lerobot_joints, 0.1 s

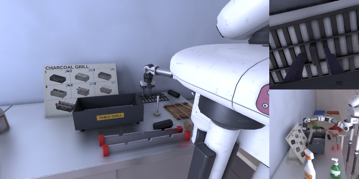R joints 42 104 -95 69 -79 83 32, 892 -79 38, 13 -1 -99, -9 -100 -1, 44. Torso joints 672. Base. Camera -28 388 479, 87 -34 -36, -36 -93 1
{"j1.pos": 41.8, "j2.pos": 103.8, "j3.pos": -95.5, "j4.pos": 68.8, "j5.pos": -78.9, "j6.pos": 83.3, "j7.pos": 31.9, "grip.pos": 40, "t1.pos": 672.2, "forward.pos": 0.0, "left.pos": 0.0, "turn_left.pos": 0.0}

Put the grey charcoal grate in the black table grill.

{"j1.pos": 41.9, "j2.pos": 103.1, "j3.pos": -96.0, "j4.pos": 69.3, "j5.pos": -79.5, "j6.pos": 82.4, "j7.pos": 32.2, "grip.pos": 40, "t1.pos": 672.2, "forward.pos": -0.3, "left.pos": 0.0, "turn_left.pos": 0.0}
